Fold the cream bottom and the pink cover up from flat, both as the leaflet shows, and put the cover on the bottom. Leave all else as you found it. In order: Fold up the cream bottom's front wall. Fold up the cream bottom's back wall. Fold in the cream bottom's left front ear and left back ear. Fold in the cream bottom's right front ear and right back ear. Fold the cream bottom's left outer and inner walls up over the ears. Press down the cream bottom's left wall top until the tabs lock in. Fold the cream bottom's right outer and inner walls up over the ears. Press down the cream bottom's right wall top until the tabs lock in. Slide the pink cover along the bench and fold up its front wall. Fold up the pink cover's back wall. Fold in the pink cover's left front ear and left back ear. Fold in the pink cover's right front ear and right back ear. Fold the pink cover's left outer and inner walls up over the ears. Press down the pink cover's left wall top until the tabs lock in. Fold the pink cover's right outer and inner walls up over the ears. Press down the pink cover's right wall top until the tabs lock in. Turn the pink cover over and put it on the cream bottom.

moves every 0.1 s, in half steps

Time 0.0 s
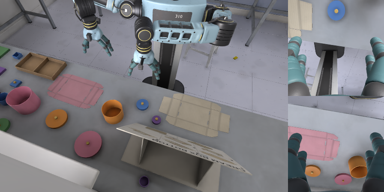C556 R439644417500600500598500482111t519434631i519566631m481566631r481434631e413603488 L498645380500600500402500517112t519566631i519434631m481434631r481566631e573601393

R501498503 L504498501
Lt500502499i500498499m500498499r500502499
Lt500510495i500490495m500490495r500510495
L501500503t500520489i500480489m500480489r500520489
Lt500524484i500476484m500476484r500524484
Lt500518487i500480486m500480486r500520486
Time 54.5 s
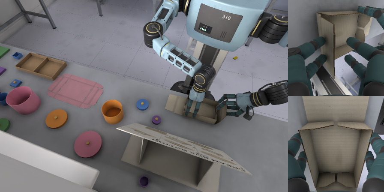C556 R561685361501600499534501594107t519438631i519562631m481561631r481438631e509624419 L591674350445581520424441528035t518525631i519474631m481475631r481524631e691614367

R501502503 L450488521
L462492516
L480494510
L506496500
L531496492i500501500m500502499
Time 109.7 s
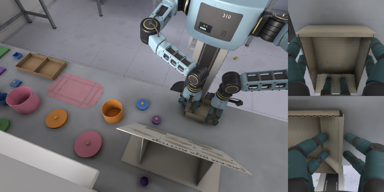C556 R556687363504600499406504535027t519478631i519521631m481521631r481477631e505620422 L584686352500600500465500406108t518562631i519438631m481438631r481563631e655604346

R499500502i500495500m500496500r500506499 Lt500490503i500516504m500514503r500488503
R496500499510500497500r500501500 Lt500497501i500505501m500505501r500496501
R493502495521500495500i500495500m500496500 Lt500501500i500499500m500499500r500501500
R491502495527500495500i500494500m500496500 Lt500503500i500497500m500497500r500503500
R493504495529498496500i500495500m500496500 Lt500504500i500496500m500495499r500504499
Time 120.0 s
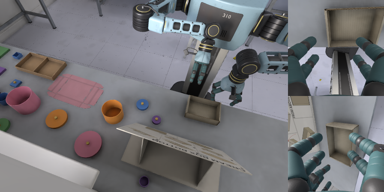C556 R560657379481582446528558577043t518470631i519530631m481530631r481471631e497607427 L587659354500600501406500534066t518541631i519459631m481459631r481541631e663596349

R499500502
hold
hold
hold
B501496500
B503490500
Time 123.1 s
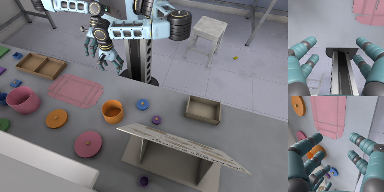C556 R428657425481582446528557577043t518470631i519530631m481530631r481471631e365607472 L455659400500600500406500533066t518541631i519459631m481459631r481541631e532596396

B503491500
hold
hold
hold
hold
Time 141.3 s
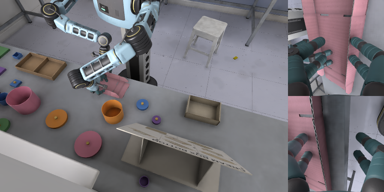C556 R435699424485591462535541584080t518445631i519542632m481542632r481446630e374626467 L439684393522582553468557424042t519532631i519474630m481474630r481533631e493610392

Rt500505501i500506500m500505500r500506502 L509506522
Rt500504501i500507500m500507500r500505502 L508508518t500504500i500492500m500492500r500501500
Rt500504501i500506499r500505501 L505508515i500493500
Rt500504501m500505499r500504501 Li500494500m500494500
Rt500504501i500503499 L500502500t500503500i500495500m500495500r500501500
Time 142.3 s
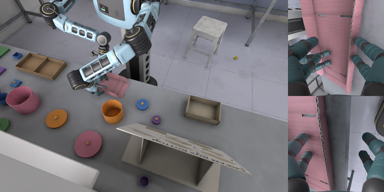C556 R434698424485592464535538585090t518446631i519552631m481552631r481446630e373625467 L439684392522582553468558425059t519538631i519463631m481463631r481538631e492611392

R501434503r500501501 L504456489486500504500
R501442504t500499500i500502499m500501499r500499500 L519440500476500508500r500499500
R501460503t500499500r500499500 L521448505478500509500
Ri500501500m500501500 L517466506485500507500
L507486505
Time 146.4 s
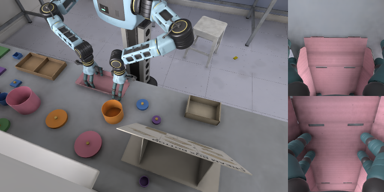C556 R424693409500600500534500594082t518450631i519549631m481549631r481451631e374625466 L467693394500600500466500406112t519579623i519420622m481419622r481581622e537607398

R499520504r500499500 L497492503t500488508i500513508m500495497r500505497
R499522504 L495494502t500488507i500512507
L496494501t500488503i500512504
R499522502r500499500 L496494501t500487501i500512502
Ri500501501 L496494501t500488500i500513501
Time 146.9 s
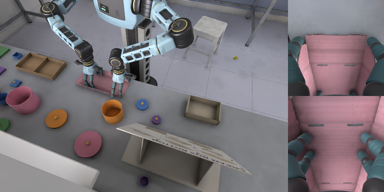C556 R425693409500600500534500594083t518450631i519549631m481549631r481451631e375625466 L466692394500600500466500406107t519560631i519437631m481414619r481585619e536607398

Rm500501501 L497494501t500489500i500513500
Lt500495500i500505500
Lt500497500i500505500
Lt500497501i500505501m500504503r500496503
Rr500498500 Lt500491501i500513502m500511507r500489507
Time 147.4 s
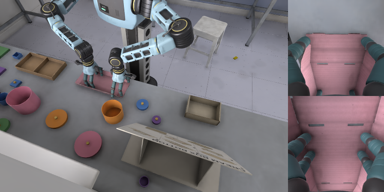C556 R425693409500600500534500594083t518450631i519549631m481550631r481451631e375625466 L466691394500600500466500406083t519549632i519450632m481416620r481584621e536607398

Lt500486500i500521500m500518509r500482509
Lt500487499i500520499m500518508r500482508
Lt500486498i500519497m500522508r500478508
Rt501500500 Lt500486497i500517496m500523508r500477508
Rr500497500 Lt500515500i500480500m500519503r500481503
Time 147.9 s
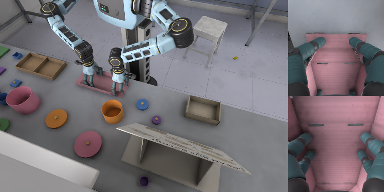C556 R425693409500600500534500594083t518450631i519549631m481550631r481451631e375625466 L466691394500600500466500406038t519529630i519475630m481440631r481560631e536607398

Lm500516500r500484500
L498500499m500512498r500488498
L498500499t500507500m500508497r500492497
hold
Lm500502499r500499499
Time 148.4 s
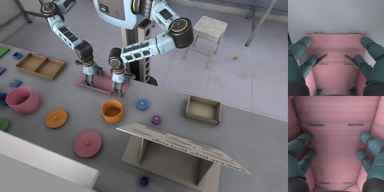C556 R425693409500600500534500594083t519450631i519550631m481549631r481451631e375625466 L466691394500600500466500406083t519550631i519451631m481457630r481543630e536607398

Lm500499500r500501500
Lm500498501r500502501
Lm500497501r500503501
Rt500500501r500497500 Lm500496501r500503501
Lm500496501r500503501
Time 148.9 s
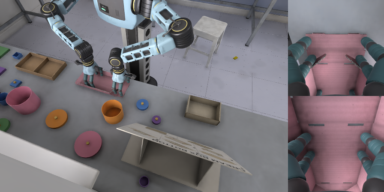C556 R425693409500600500534500594083t519450631i519549631m481549631r481450631e375625466 L466691394500600500466500406083t519550631i519451631m481453631r481547631e536607398

Lr500503501
Rr500499500 Lm500498500r500503500
Rr500501500
Ri500501501m500501500r500502500 Lm500499500
Rt499500500 L496502501
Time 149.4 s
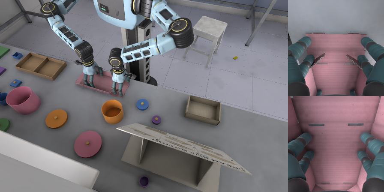C556 R425693409500600500534500594083t519451631i519550631m481550631r481449631e375625466 L466691394500600500466500406083t519550631i519451631m481450631r481550631e536607398

L483502505
Ri500501500 L471502509
Rt500499500 L459500513
L453498517
L451500519r500499500
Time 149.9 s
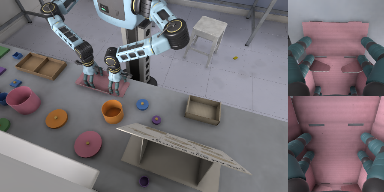C556 R425693409500600500534500594083t519451631i519550631m481550631r481450631e375625466 L461691396500600500466500406083t519550631i519451631m481450631r481550631e531606396

L448502520
Rm500501501r500502501 L446504519
L451506519
L463506514
hold
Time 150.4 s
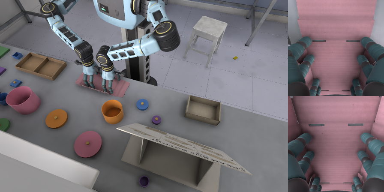C556 R424693409500600500534500594083t519451631i519550631m481550631r481450631e375625466 L452692399501600500466500406083t519550631i519451631m481450631r481549631e521606393

Rr500502500 L493500502
L507492498
L522478493
R499518504 L532462488
R499504504r500503500 L534446487
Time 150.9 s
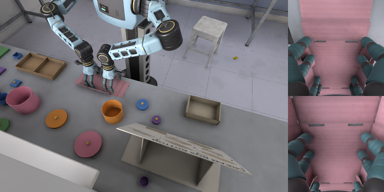C556 R424693409500600500534500594083t519451631i519550631m481550631r481450631e375625466 L453689399500600500466500406083t519550631i519451631m481450631r481549631e524606393

R499482504t500498500 L529440489
R499448504 L517452493
R499422504t500499500i500499500m500501500r500500501 L509468499
R501430504t500501500i500499500m500499499r500499500
R501458504r500498500
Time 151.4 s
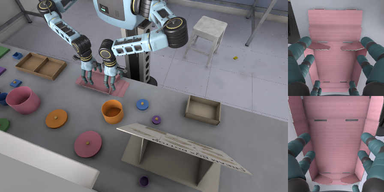C556 R424684409500600499534500594084t519450631i519550631m481550631r481451631e373621466 L457681397500600500466500406083t519550631i519451631m481450631r481549631e530604396

hold
L499500502
R499498502
hold
hold
hold
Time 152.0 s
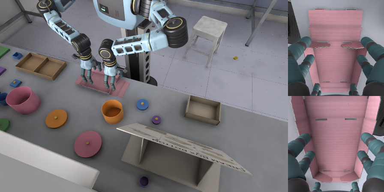C556 R424682409500600500534500594083t519450631i519550631m481549631r481450631e373620466 L457681397500600500466500406083t519550631i519451631m481450631r481549631e530604396

L501500504
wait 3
R477500511t500498500i500502500m500502500r500498500 L481494510
R450500521t500486500i500514500m500514500r500486500 L462490518
R416500534t500475494i500526494m500526494r500474494 L441492523
R394502541t500466486i500535486m500535486r500465486 L433500527
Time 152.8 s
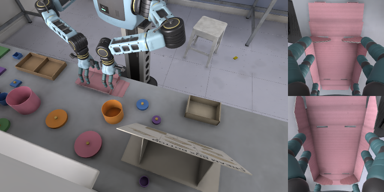C556 R419682411500600500534500594109t519436630i519562631m481562630r481438631e368620469 L453680399500600500466500406083t519550631i519451631m481450631r481549631e526603394

R397516540t500470483i500532482m500533482r500467482 L448516522
R416530532t500480487m500522486 L467532516
R448546522 L487544508
R474554512 L497548503e479514495
R492552506 L499544502
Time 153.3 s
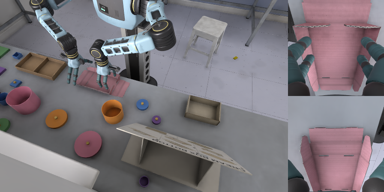C556 R404688417500600500534500594111t519405613i519593614m481592615r481406613e359622478 L446686402501600500466500406083t519550631i519451631m481450631r481549631e517605392

R497546503 L501536503
R499530504 L501524503
hold
R501506503
hold
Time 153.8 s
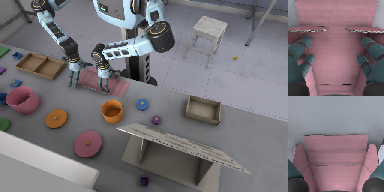C556 R404694417500600500534500594111t519405613i519593614m481592614r481406613e359624478 L446691402500600500466500406083t519550631i519451631m481450631r481549631e516606392

hold
hold
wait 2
R501496503t500514509i500487509m500487509r500513509 L499508502
R502492501 L499516502
R504490501t500511507i500487508m500487508 L499524502
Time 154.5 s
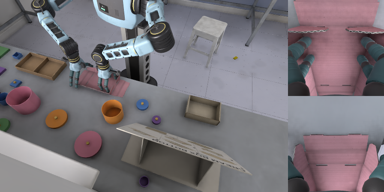C556 R404694417500600500534500594111t519416620i519585620m481585620r481414619e359624478 L446692401500600500466500406083t519550631i519451631m481450631r481549631e516606392

R504490501t500511507i500490506m500504497r500495496 L501524503
R504492501t500511507i500491505 L501520503
R502492501t500514508i500487508 L501522503m500501500
R501494498t500513505i500487506m500503498 L501522503
R501494498t500512503i500488504
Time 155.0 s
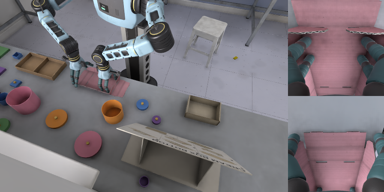C556 R404692417500600500534500594111t519434630i519569630m481588617r481409616e360623477 L446693401500600500466500406084t519550631i519451631m481450631r481550631e515607391

R501494498t500513501i500489502
R501494498t500512500i500487501 Lr500500501
Rt500504500i500488500 Lt499499500
Rt500504500i500495500 Lm500501501
Ri500496500
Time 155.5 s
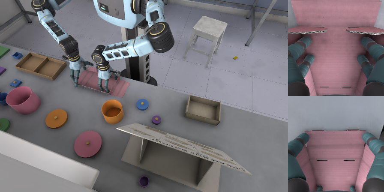C556 R405691417500600500534500594088t519448631i519552631m481589617r481409615e360623477 L446693401500600500466500406083t518550631i519450631m481450631r481549631e515607391

Rt500502500m500498501r500503502 Li500500501
Rt500506501i500490501m500492506r500509507
Rt500501500i500498500m500489507r500511507 Lt500499501m500501501r500501501
Rm500489507r500512507
Ri500503499m500492505r500509505
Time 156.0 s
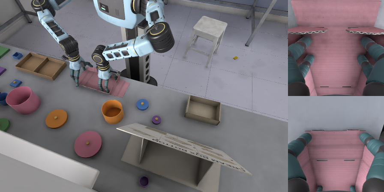C556 R405691417500600500534500594081t519451631i519548632m481579624r481420623e360623477 L446693401500600500466500406083t518550631i519450631m481450631r481549631e515607391

R500500500m500493504r500496497 Lm500501501
Rt500505500i500493500m500490504r500501500
Rt500510500i500484500m500483506r500509504 Li500500501
Rt500514500i500478499m500478507r500517508
Ri500483499m500482506
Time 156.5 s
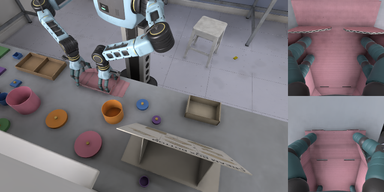C556 R405691417500600500534500594054t519462631i519533631m481561631r481427626e360623477 L446693401500600500466500406083t518550631i519450631m481450631r481549631e515607391

Rt500516498i500480496m500476507r500523509
Rt500487500i500519500m500488499r500525504
Rt500483500i500524501m500492497r500524502
Rm500498495r500518499 Lt500499500
Rr500511498 Lm500502501
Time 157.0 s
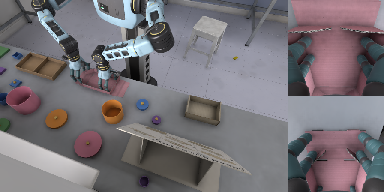C556 R405691417500600500534500594079t519451631i519547632m481547630r481456631e360623477 L446693401500600500466500406083t518550631i519450631m481450631r481549631e515607391

Rm500500498
Rm500501499r500502499
Rm500502500r500498500 Lr500502500
Rr500496501
R505500498m500502501r500495501 Lt501498500
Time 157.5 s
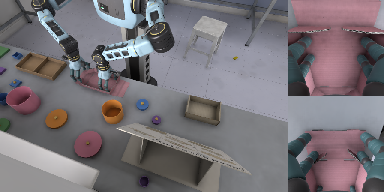C556 R405691417500600500534500594083t519450631i519549631m481549629r481457630e360623477 L446693401500600500466500406083t518550631i519450631m481450631r481549631e515607391

R517500493r500494501
R529500489m500501501r500495500
R540500484m500500501r500495500
R547500483m500500501r500496500 Lm500502500
R549502481m500500501 Lt500498500
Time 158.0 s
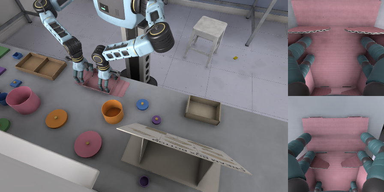C556 R411691414500600500534500594083t519450631i519550631m481550631r481450631e363623474 L446693401500600500466500406083t519550631i519450631m481450631r481550631e515607391

R551504482r500498500
R551506482
R544506484
R532506488
Rr500501500 Lt499499500r500501500
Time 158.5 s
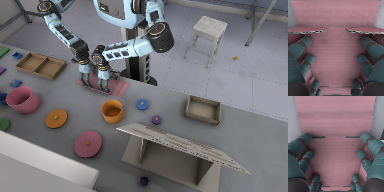C556 R419692411500600500534500594083t519450631i519550631m481549631r481450631e370624469 L446693401500600500466500406082t519549631i519451631m481450631r481550631e515607391

R504500499
R490490503
R476474508 Lt500500501i500499500
R466458511 L501516503
R464442513 L501502503
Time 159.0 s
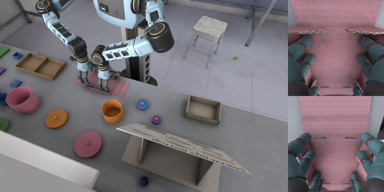C556 R416688412500600499534500594083t519450631i519550631m481549631r481451631e368623470 L446693402500600500466500406082t518549631i519451631m481451631r481550631e515607391

R471442511 L501476503i500499500
R483454507 L502440501
L501420503m500500501r500499500
R498486506 L502434505m500499500
L502464505t500501500
